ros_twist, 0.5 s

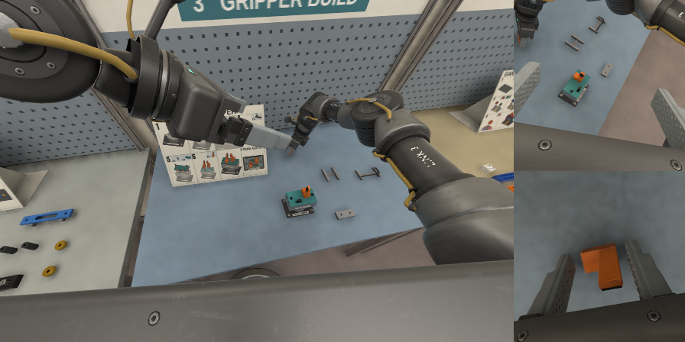R 706 -207 882, 14 20 -97, 81 -59 0, 51. L 336 -17 1344, 32 -74 -59, -88 -47 12, 110. Base. Camera 124 -5 1505, 59 -4 -81, -6 -100 0

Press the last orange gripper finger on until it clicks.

right_twist: {linear: {x: 0.000, y: 0.000, z: -0.008}, angular: {x: 0.00, y: 0.00, z: 0.01}}
right_gripper: {position: 0.011}
left_twist: {linear: {x: 0.000, y: 0.000, z: 0.000}, angular: {x: 0.00, y: 0.00, z: 0.00}}
left_gripper: {position: 0.110}
cmd_vel: {linear: {x: 0.000, y: 0.000}, angular: {z: 0.000}}
